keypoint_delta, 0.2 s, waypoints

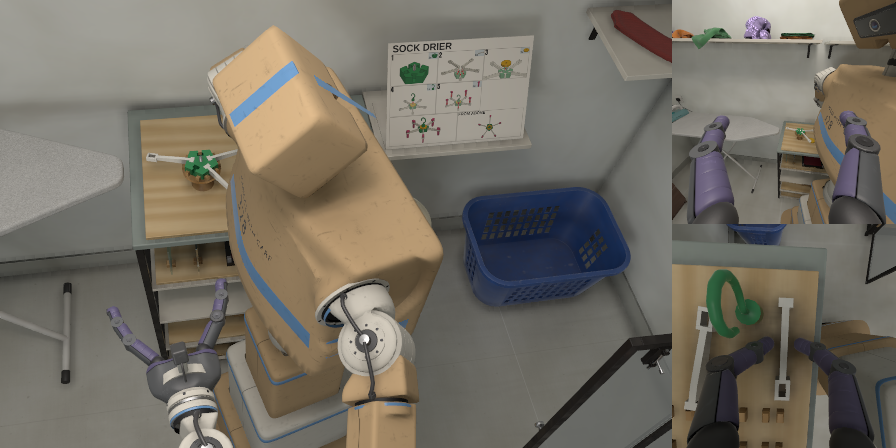R 180 1539 1143, 32 94 6, 19 0 -98, 22, tips 0 -20 146, 0 19 146. L -145 896 478, -31 7 95, 95 -6 31, 126, tips 0 75 146, 0 -74 147. Base. Camera 1567, 8 82 57, 100 -9 0

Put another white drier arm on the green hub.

R499501501500500504501500495t500500500i500501500 L500500500
